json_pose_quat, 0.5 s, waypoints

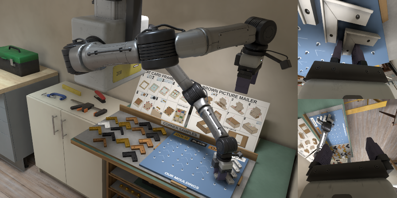R 584 -35 589, 0 0 -100, 0 -100 0, 94. L 529 166 39, -1 1 -100, 71 -71 -1, 29. Base. Camera 732 -906 902, -46 78 -43, 84 53 7
{"right": {"position": [0.584, -0.035, 0.589], "rotation": [0.000, 1.000, 0.000, 0.000], "gripper": 0.094}, "left": {"position": [0.529, 0.166, 0.039], "rotation": [0.005, -0.923, -0.384, 0.002], "gripper": 0.029}, "base": [0.000, 0.000, 0.000]}

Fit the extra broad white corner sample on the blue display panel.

{"left": {"position": [0.495, 0.169, 0.087], "rotation": [0.000, -0.923, -0.384, -0.001]}}
